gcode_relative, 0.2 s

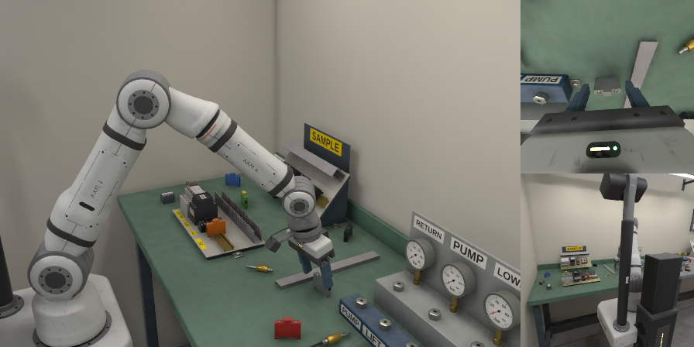R 593 -158 932, 27 3 -96, -12 99 0, 66. Base. Camera 24 -1026 1595, 41 84 -37, 90 -44 -1

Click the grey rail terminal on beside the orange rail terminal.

G91 G1 X4.0 Y0.5 Z-14.0
